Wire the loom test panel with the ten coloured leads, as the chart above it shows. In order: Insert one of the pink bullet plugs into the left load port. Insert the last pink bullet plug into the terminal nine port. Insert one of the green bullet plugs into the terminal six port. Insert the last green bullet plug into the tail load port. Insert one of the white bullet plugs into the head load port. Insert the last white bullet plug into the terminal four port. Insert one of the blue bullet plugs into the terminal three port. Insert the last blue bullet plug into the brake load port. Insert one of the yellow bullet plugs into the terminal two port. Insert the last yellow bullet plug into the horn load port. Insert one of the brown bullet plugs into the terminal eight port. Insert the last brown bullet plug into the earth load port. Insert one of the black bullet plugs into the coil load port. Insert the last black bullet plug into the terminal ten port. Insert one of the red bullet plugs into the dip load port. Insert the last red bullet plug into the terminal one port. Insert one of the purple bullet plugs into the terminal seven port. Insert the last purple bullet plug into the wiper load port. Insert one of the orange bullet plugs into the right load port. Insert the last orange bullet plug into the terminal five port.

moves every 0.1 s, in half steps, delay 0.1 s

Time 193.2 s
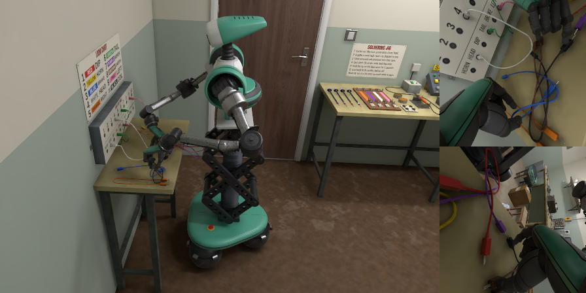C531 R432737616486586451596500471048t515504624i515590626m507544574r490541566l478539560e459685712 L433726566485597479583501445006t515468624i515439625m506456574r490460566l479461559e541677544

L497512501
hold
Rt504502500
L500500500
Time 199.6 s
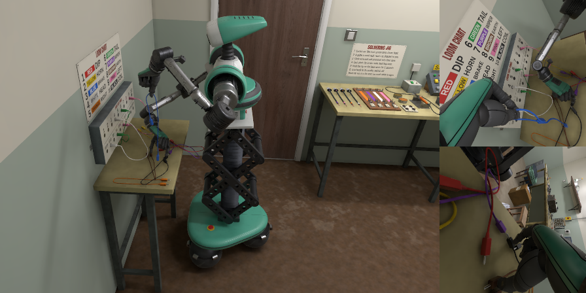C531 R432737616485586451596500471048t515504625i515590625m507544574r490541566l478539560e459685712 L432642587490599492561500421000t514457625i517449626m506455563r490457556l478458551e506639529

hold
hold
L498500499500502500500
hold
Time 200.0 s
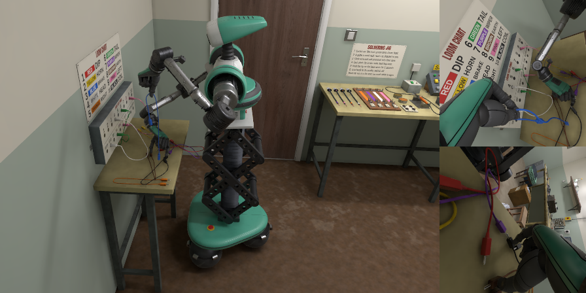C531 R432737616485586451596500471048t515504625i515590626m507544574r490541566l478539560e459685712 L432642587490599492561500421000t514457625i517449626m506455563r490457556l478458551e506639529

Rt503500499
Ri502498500
hold
hold
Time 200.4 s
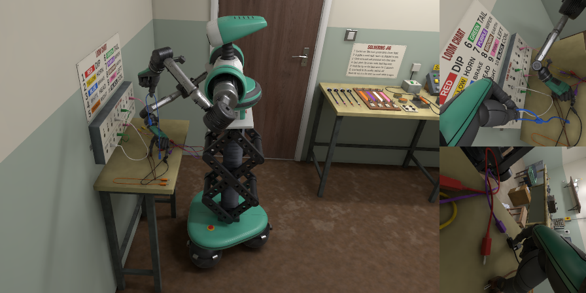C531 R432737616486586451596500471048t515504624i515590625m507544574r490541566l478539560e459685712 L432642587490599492560500420000t514457625i517449626m506455563r490457556l478458551e506639529

hold
Rt503501501
hold
Rt503502501
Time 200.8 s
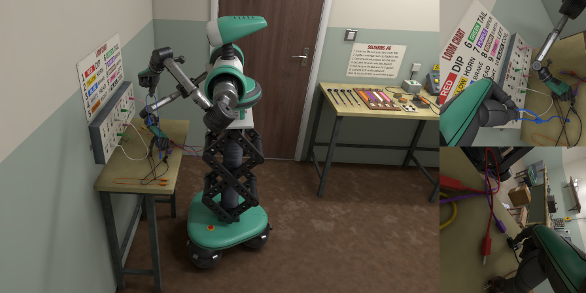C531 R432737616486586451596500471048t515504624i515590625m507544574r490541566l478539560e459685712 L432642587490599492560500420000t514457625i517449626m506455563r490457556l478458551e506639529

hold
hold
hold
hold
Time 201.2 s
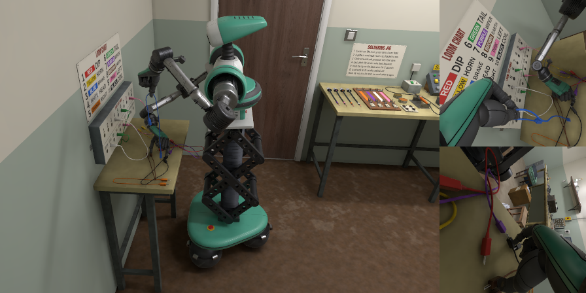C531 R432737616485586451596500471048t515504624i515590625m507544574r490541566l478539560e459685712 L432642587490599492560500420000t514457625i517449626m506455563r490457556l478458551e506639529

hold
hold
hold
hold
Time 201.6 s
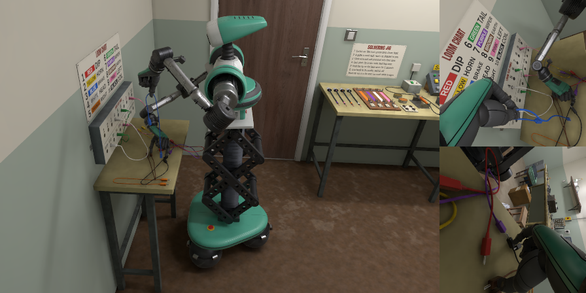C531 R432737616485586451596500471048t515504624i515590625m507544574r490541566l478539560e459685712 L432642587489599492560500420000t514457625i517449626m506455563r490457556l478458551e506639529

hold
hold
hold
Rt503502500
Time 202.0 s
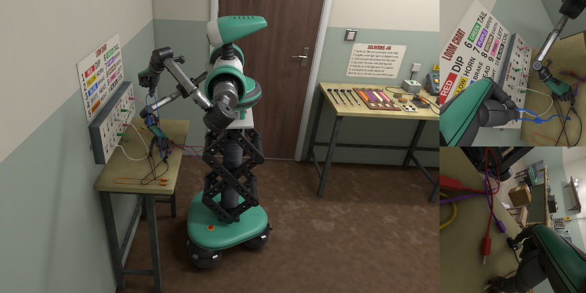C531 R432737616485586451596500471048t515504624i515590625m507544574r490541566l478539560e459685712 L432642587490599492560500420000t514457625i517449626m506455563r490457556l478458551e506639529

R500500500500500500500
R500498500501500498500
R498498499500502494500
R497494492498512489500
R496492481494524487500i499501500
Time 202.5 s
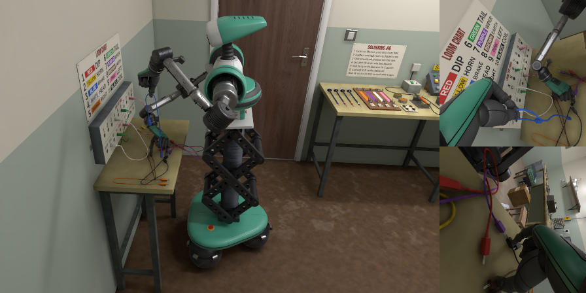C531 R432736616487586451596498470046t517505624i517588626m507544574r490541566l478539560e459685712 L432642587490599492560500420000t514457625i517449626m506455563r490457556l478458551e506639529

R495494479494526489500i498502500
R496496483493522491500t499499501
R496496483492520493500t498499501
R496496483494520493500
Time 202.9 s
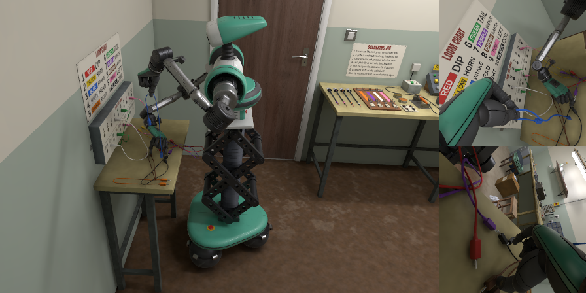C531 R431735612486586450589489455046t518505624i515590626m507544574r490541566l478539560e461687712 L432642587490599492560500420000t514457625i517449626m506455563r490457556l478458551e506639529

R495496485494520493500t498499500
R496496488492520493500
R496496488491520495500
R494496487493520495500
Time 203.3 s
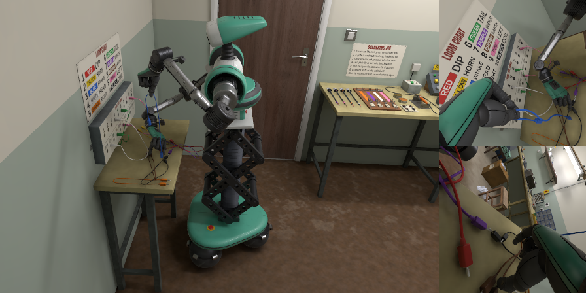C531 R430734608482584449580482443048t515504625i515590626m507544574r490541566l478539560e463690713 L432642587490599492560500420000t514457625i517449626m506455563r490457556l478458551e506639529

R495498485491520495500
R495496485491522495500
R496500488493518495500
R497502492496510499500
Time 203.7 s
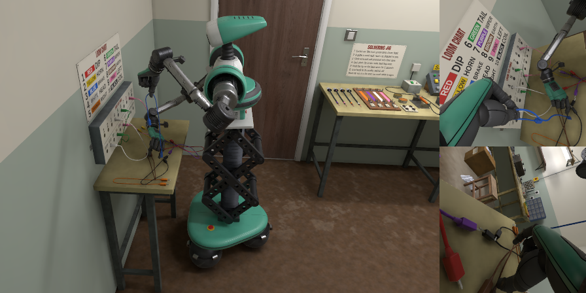C531 R428734605478582447569475432048t515504625i515590626m507544574r490541566l478539560e466692714 L432642587490599492560500420000t514457625i517449626m506455563r490457556l478458551e506639529

R499504497498504499500
hold
hold
hold
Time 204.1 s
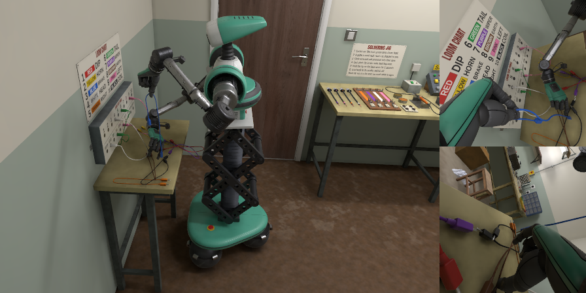C531 R428734604476581447566474430048t515503625i515590626m507544574r490541566l478539560e467694714 L432642587490599492560500420000t514457625i517449626m506455563r490457556l478458551e506639529

R500504500
R501508503
R501508503
R503508503
R512504502
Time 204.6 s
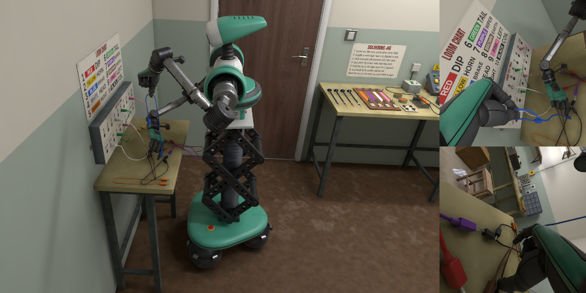C531 R428736605476581447566474430048t515504625i515590626m507544574r490541566l478539560e468694714 L432642587490599492560500420000t514457625i517449626m506455563r490457556l478458551e506639529

R519502505e502502516
R526500506
R528500504
R531500503
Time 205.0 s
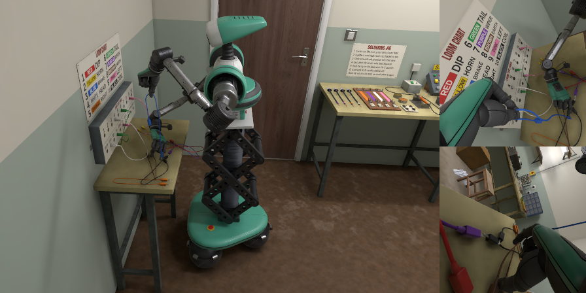C531 R431736605476581447566474430048t515504625i515590626m507544574r490541566l478539560e468695717 L432643587490599492560500420000t514457625i517449626m506455563r490457556l478458551e506639529

R529500502
R521498502
R511496500
R504488501
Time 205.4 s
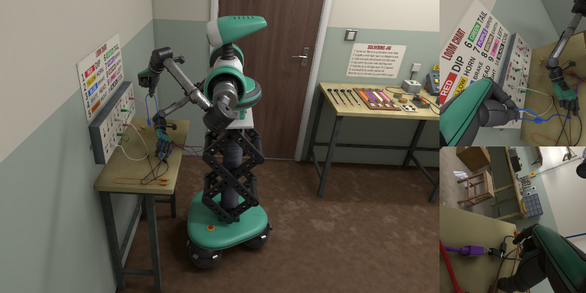C531 R437736606476581447566474430048t515504625i515590626m507544574r490541566l478539560e470696720 L432642587490599492560500420000t514457625i517449626m506455563r490457556l478458551e506639529

R499478502
R495472502
R495470502
R497480501
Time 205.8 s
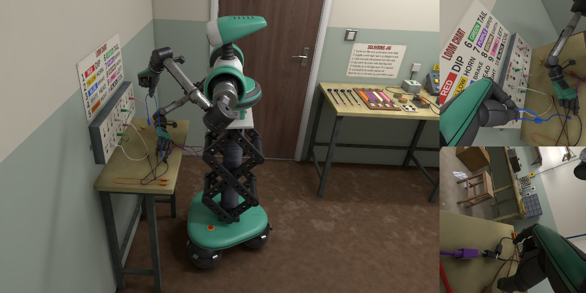C531 R437732606476581447566474430048t515504625i515590626m507544574r490541566l478539560e470695721 L432642587490599492560500420000t514457625i517449626m506455563r490457556l478458551e506639529

hold
hold
R505482515500506504500i500499500
R509464533503512510500t500505500i500493500 L497500501
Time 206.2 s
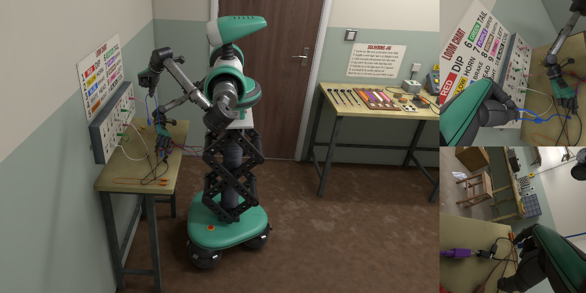C531 R437730606476581447566474430048t515504625i515590626m507544574r490541566l478539560e469694721 L432642587490599492560500420000t514457625i517449626m506455563r490457556l478458551e506639529

R508458559504520512500t500509500i500489500 L487500499500504500500
R500460579503524514500i500489500 L474500494499510502500
R491466591501524513500t500509500i500489500 L457500490499516502500
R485474595502522511500t500508500i500488500 L445502488499520502500
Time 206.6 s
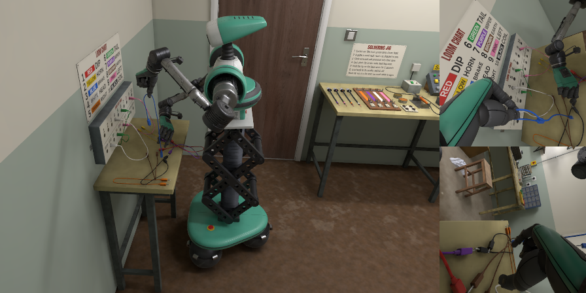C531 R437722618462580453558481420036t515511625i515580626m507544574r490541566l478539560e472693735 L429643586489599493558500418000t514457625i517449626m506455563r490457556l478458551e505637529

R483478596503522510500t500508500i500487500 L432504483499524504500
R483482596503522510500t500509500i500493500 L424504480499526504500
R481484595503520510500t500511499i500495499 L420504480499528504500
R478484597503520508500t501504499i501494499 L420508480499528504500
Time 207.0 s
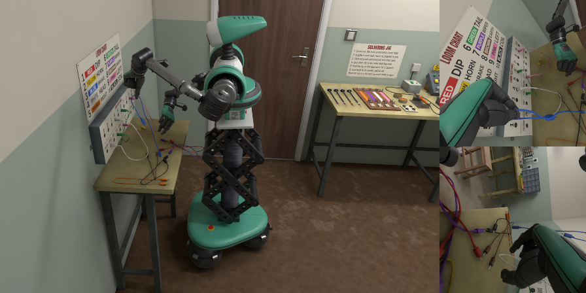C531 R433717639448577462545486412020t515520625i515567626m507544574r490541566l478539560e480688753 L415644582487599494543500410000t514457625i517449626m506455563r490457556l478458551e500625531

R478484597503520508500t501512497i502485496m500500498r500500498l500500498 L424520480499528504500
R479484595503520508500t500503500i499500500m499500501r500500501l501500500 L431532478499528504500
R477484594503518508500t500508498i500495498m499500500r500500499l500500499 L451550477500526504500
R477482594503518508500t500498501i499508502m500500501r500500501l500500501 L474566477501522503500e473518505
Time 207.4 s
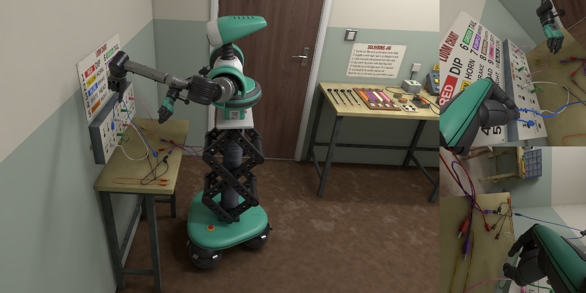C531 R428713660439574472532491406004t515531623i516556623m507544573r490541565l478539559e490679768 L399648578484599496523500403000t514457625i517449626m506455563r490457556l478458551e488615537

R477482594504516506500t500498501 L497574475499518502500e492530493
R475482593504516506500 L513574471499516502500e505532487
R474482595502516505500 L524570466499516502500e515532484
R474482595502514505500 L530568466500518500500e516532485
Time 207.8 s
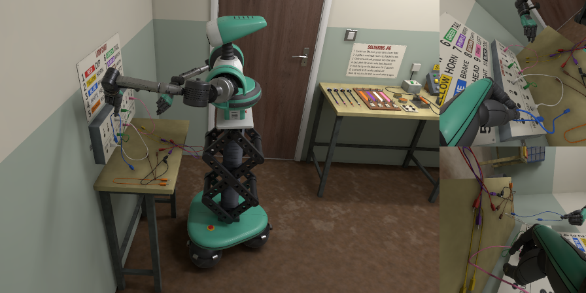C531 R422709681432571482520494402009t515529624i515563625m507544574r490541566l478539559e500665778 L396663573482598499508500400000t514457625i517449626m506455563r490457556l478458551e485620537

R473480594503514503500 L534566468500518500500
R470480596503512503500 L533568470500516500500
R470482596503512503500 L531570482500512500500
R470482596503512503500 L529574496498510499500
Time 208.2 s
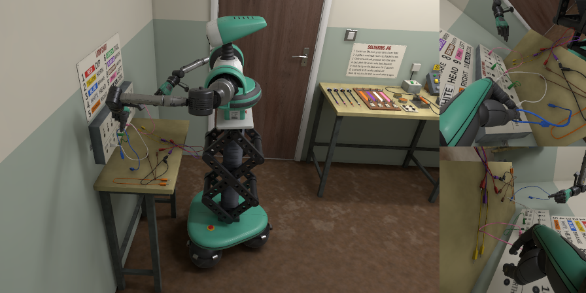C531 R416705702429570490510496401010t515529624i515564625m507544574r490541566l478539559e508651784 L403678566482598501496500400000t514457626i517449626m506455563r490457556l478458551e489626533

R472482596503512503500 L521572519500504500500
R471482594503512503500 L514568537500498500500
R476484581503512503500 L517566545500494500500
R480486563503508503500 L523562545500490500500
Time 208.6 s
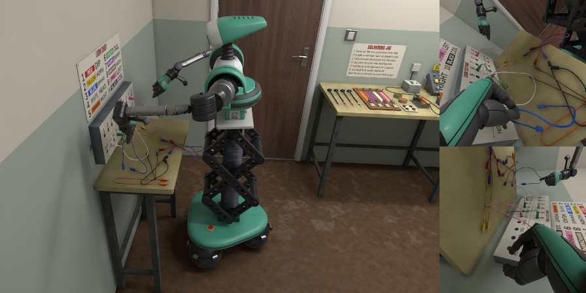C531 R410701723427568497502498400010t515529624i515564625m507544574r490541566l478539559e513641785 L408694569482598502492500400000t514457626i517449626m506455563r490457556l478458551e491630532

R487490546504506501500 L534560539500488500500
R492494531502504501500 L546558530500486500500
R496496516 L555556523502486501500
L559554518502486501500
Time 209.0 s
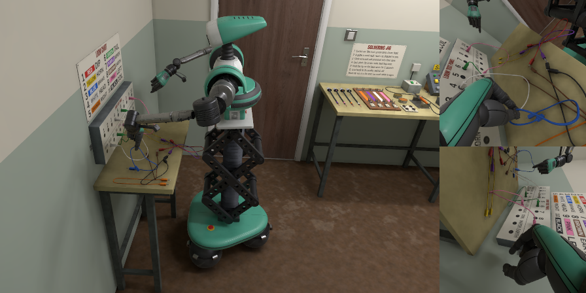C531 R406699734426567502497500400010t515529624i515564625m507544574r490541566l478539559e514637785 L415707577482598499501499400000t514457626i517449626m506455563r490457556l478458551e496635530

L561552515502486501500
L563550513500484500500
L565550510501484498500
R502500501 L563546509500486500500
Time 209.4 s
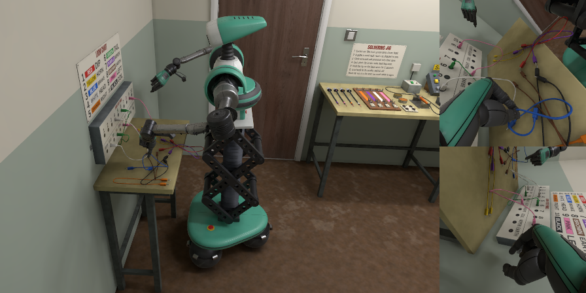C531 R406699734426567502497500400010t515529624i515564625m507544574r490541566l478539559e514637785 L428719581482598498512500401000t514458626i517449626m506455563r490457556l478458551e510648529

L555540508500488500500e567546515
L542532507500490500500e556542517
L530524505500492500500e541532516
L522518504e529526513
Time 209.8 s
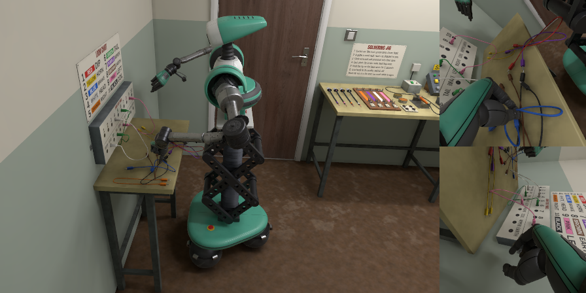C531 R406699734426567502497500400010t515529624i515564625m507544574r490541566l478539559e515637785 L440727583482598496521500402000t514458626i517449626m506455563r490457556l478458551e525658532

L512508502501498498500
hold
L500500500500500500500
hold
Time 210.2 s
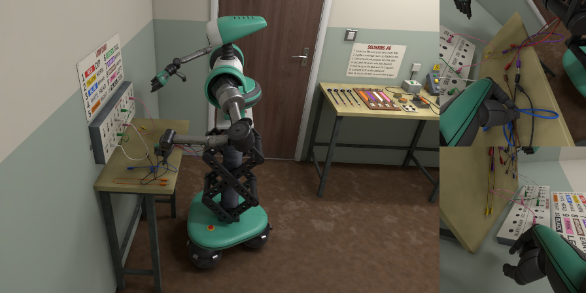C531 R406699734426567502497500400010t515529624i515564625m507544574r490541566l478539559e515637785 L443730583483598496524500403000t514458626i517449626m506455563r490457556l478458551e529661533

hold
hold
hold
hold
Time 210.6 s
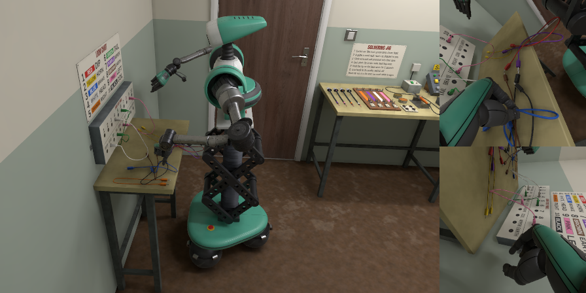C531 R406699734426567502497500400010t515529624i515564625m507544574r490541566l478539559e515637785 L443730583483598496523500403000t514458626i517449626m506455563r490457556l478458551e529661533

Lt502486495i503514495m500500502r500501502l500501501
Lt501501498i500499498m500502507r500504504l501501503
Lt500513499i498487500m500501507r500502508l501502507
Lt500515499i497484500m500500506r500501505l500501505
Lt500514499i497486500m500500506r500500503l500501503
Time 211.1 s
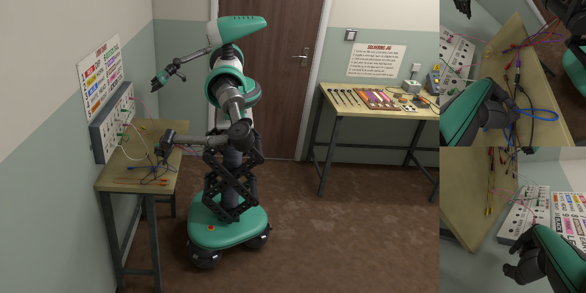C531 R406699734426567502497500400010t515529624i515564625m507544574r490541566l478539559e515637785 L443730583483598496523500403000t515460625i517447625m506457568r490460560l479460554e529661533

Lt500506500i499494500m500501504r500500502l500500502
Li499499500m500500503r500500502
Lr500500502
Li500501500r500500502l500500501
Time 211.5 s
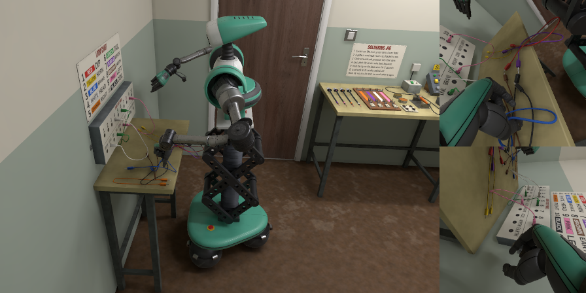C531 R406699734426567502497500400010t515529624i515564625m507544574r490541566l478539559e515637785 L443730583483598496523500403012t515473624i515433625m506457574r490460564l478460558e529661533

L500498500
L499490497499500502500
L496478494498500506500l501500501
L492460493497500514500
L488444491496500522500e542532525
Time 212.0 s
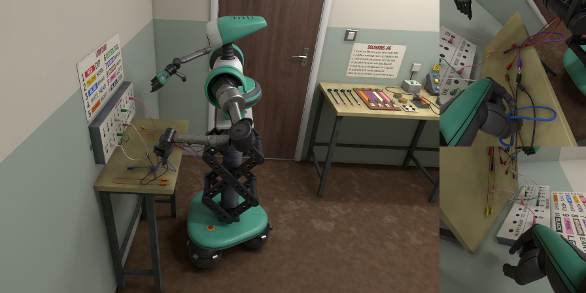C531 R406699734426567502497500400010t515529624i515564625m507544574r490541566l478539559e515637785 L442728582481598495523500403012t515472624i515434625m506456574r490460566l478461559e530662534

L479444492494500528500e535536526
L468452494493500529500
L474472496495500519500
hold
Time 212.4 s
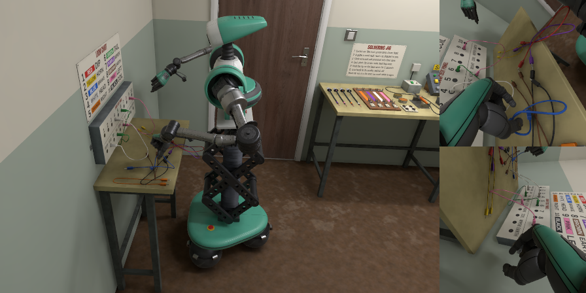C531 R407699734426567502497500400010t515529624i515564625m507544574r490541566l478539559e515637785 L437716581463593491523500403012t515472624i515434625m506456574r490460566l479461560e537667538

L498498499499500502500
hold
hold
L502506494492500499500t500503500i500497500
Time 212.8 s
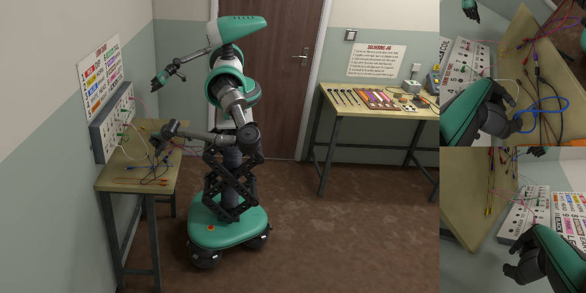C531 R406699734426567502497500400010t515529624i515564625m507544574r490541566l478539559e515637785 L436715580460591490523500403012t515472624i515434625m506456574r490460566l479461560e537668538

L502512488482500495500t500507500i500493500
L502514479476500495500
L501514475474500494500
L501510470474500494500
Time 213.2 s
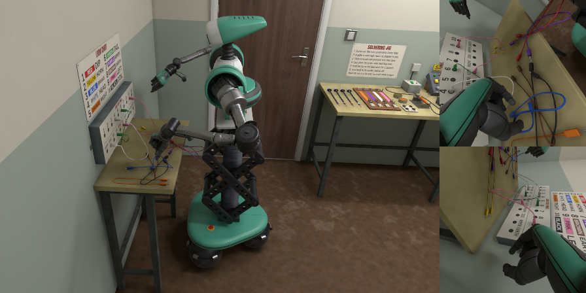C531 R406699734426567502497500400010t515529624i515564625m507544574r490541566l478539559e515637785 L436717577462590481523489403020t515478625i515429625m506456574r490460566l479461560e535666537

L499506468478500496500
L497500469485500499500
L491492473492502503500e507512505
L486486480500502511500e513528516
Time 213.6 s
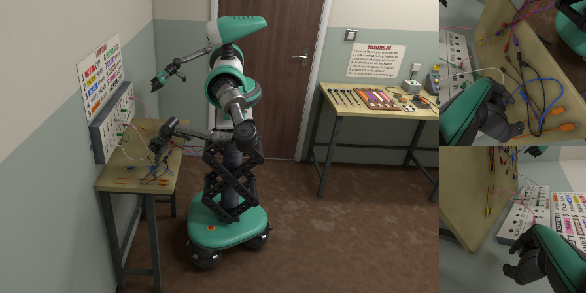C531 R406699734426567502497500400010t515529624i515564625m507544574r490541566l478539559e515637785 L436718570464587467523474406022t515479624i515427625m506456574r490460566l479461560e533663535

L484484485504502512500e516526515
L488488491503502510500
hold
hold
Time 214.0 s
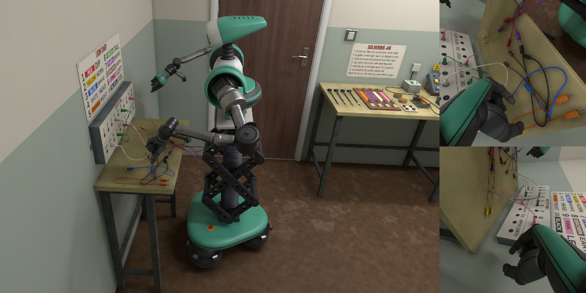C531 R406699734426567502497500400010t515529624i515564625m507544574r490541566l478539559e515637785 L433715567458585468523476406022t515479624i515427625m506456574r490460566l479461560e535668538

hold
hold
hold
hold
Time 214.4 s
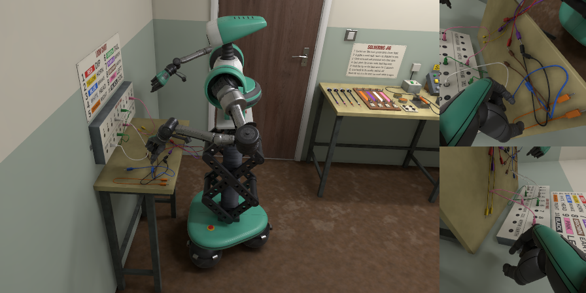C531 R406699734426567502497500400010t515529624i515564625m507544574r490541566l478539559e515637785 L433715567457585468523476406022t515479624i515427625m506456574r490460566l479461560e536668538

L501500503
hold
hold
hold
L488504510504498506500t500493500i500505500
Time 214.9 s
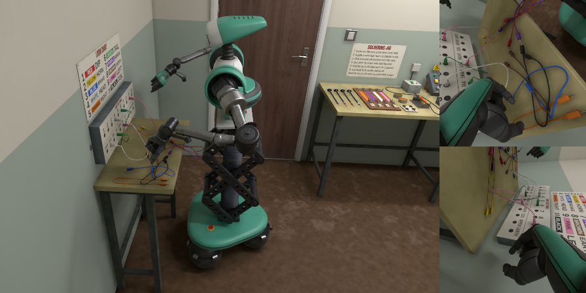C531 R406699734426567502497500400010t515529624i515564625m507544574r490541566l478539559e515637785 L433715567457585468523476406022t515479624i515427625m506456574r490460566l479461560e536668538

L472508522507496515500
L459514534510492525500i500505500
L450518541512490530500t500499500
L444520545511490532500t500495499i500505499r500500499l500500499
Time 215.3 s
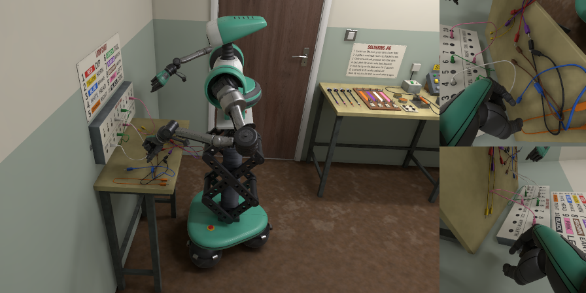C531 R406699734426567502497500400010t515529624i515564625m507544574r490541566l478539559e515637785 L426718573448580471530485406014t515473624i515432625m506456574r490460566l479461560e535670538

L442522544509488531500t500498500i500502500r500501500l500501500
L436534540508488529500t500496499i500504499r500500499
L430548533506492524500t501491498i501509498m500500497r500500498l500500498
L436550521502496516500t500499500i500501500m499500500r500499500l500499500
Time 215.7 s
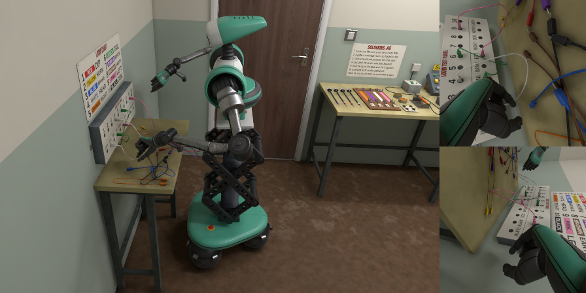C531 R406699734426567502497500400010t515529624i515564625m507544574r490541566l478539559e515637785 L412724581435570470539498408009t515470624i515436625m506456574r490460566l479461560e530680543

L451546509t501495499i501505499m500500499r500500499l500499499e461530517
L465536502t499506501i499495501m500500502r500500501l500500501
L477526498i499497501
R500500500 L489514500r500500501
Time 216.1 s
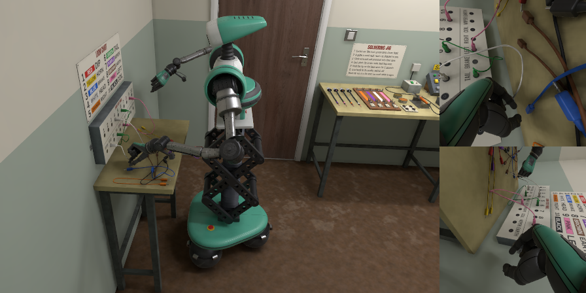C531 R406699734426567502497500400010t515529624i515564625m507544574r490541566l478539559e515637785 L402733583432567470540500408005t515467623i516438624m506456574r490460565l479461559e522689548

hold
hold
hold
hold
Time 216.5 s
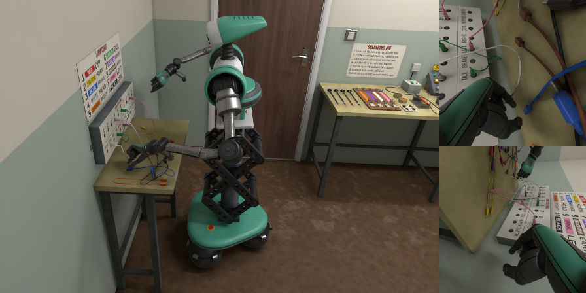C531 R406699734426567502497500400010t515529624i515564625m507544574r490541566l478539559e515637785 L401734584432567470540500408010t515471624i515436625m506456574r490460566l479461559e520689548

hold
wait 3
L500502500
L504506500
L506508500
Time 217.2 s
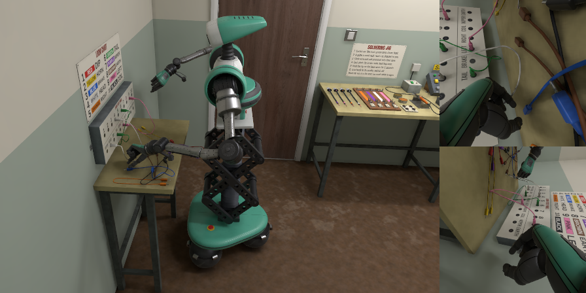C531 R406699734426567502497500400010t515529624i515564625m507544574r490541566l478539559e515637785 L401735583432567470540500408010t515471624i515435625m506456574r490460566l479461559e520689548

L506508500500498500500
L506510500
L507510498
L507510498
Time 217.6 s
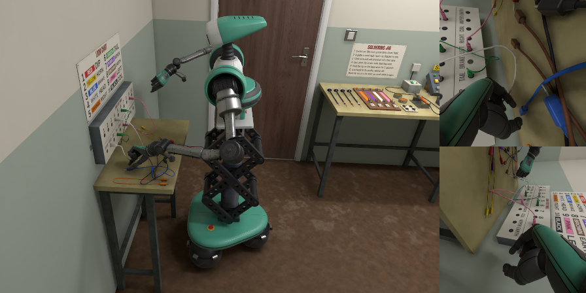C531 R406699734426567502497500400010t515529624i515564625m507544574r490541566l478539559e514637785 L403737583432567470541500409010t515471624i515436625m506456574r490460566l479461559e522690549

L504510500
L502510501
L500510500
L500510500
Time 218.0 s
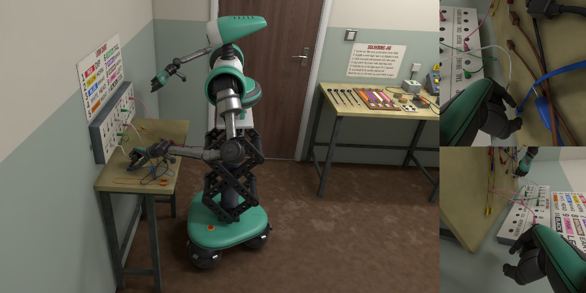C531 R406699734426567502497500400010t515529624i515564625m507544574r490541566l478539559e515637785 L404739583432567470541500409010t515471624i515436625m506456574r490460566l478461559e523691550

L500510500
L500508500
L498508499
L500498500
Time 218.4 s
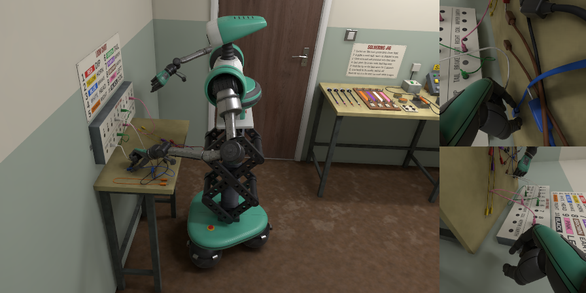C531 R406699734426567502497500400010t515529624i515564625m507544574r490541566l478539559e515637785 L404740583432566470541500409010t514471624i515436625m506456574r490460566l479461559e523691550

Li500499500
hold
hold
hold
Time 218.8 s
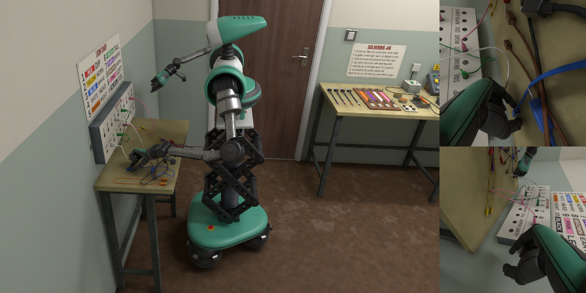C531 R406699734426567502497500400010t515529624i515564625m507544574r490541566l478539559e515637785 L404740583432567470541500409010t514471624i515435625m506456574r490460566l478461559e523691550

hold
L492500499
L488498498t501498500i500502500
L490500498t500496500i500504500
